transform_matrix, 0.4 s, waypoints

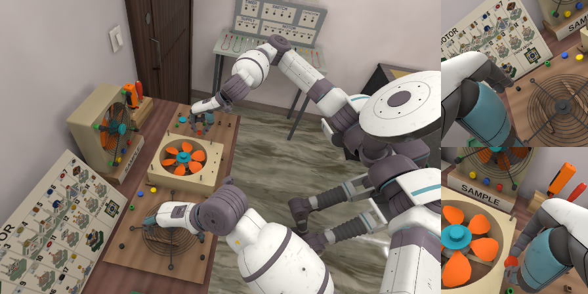R 741 -285 972, 6 12 -99, 90 -43 0, 6, tips 21 40 153, 24 77 155, 8 55 79. L 863 164 1017, 0 0 -100, -94 34 0, 119, tips 22 14 152, 30 -130 154, 6 -130 154. Base. Camera 860 443 1697, -20 -64 -74, -98 17 11
right matrix: 0.431 0.901 0.056 0.741 0.893 -0.435 0.118 -0.285 0.131 -0.001 -0.991 0.972; gripper: 0.006; thumb: 0.021 0.040 0.153; index: 0.024 0.077 0.155; middle: 0.008 0.055 0.079
left matrix: -0.344 -0.939 0.003 0.863 -0.939 0.344 0.002 0.164 -0.003 -0.002 -1.000 1.017; gripper: 0.119; thumb: 0.022 0.014 0.152; index: 0.030 -0.130 0.154; middle: 0.006 -0.130 0.154
base: 0.000 0.000 0.000

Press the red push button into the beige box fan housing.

right matrix: 0.374 0.926 0.043 0.689 0.918 -0.376 0.125 -0.212 0.132 -0.007 -0.991 0.976; gripper: 0.000; thumb: 0.023 0.050 0.150; index: 0.025 0.067 0.152; middle: 0.008 0.056 0.079
left matrix: -0.344 -0.939 0.004 0.863 -0.939 0.345 0.002 0.164 -0.004 -0.003 -1.000 1.017
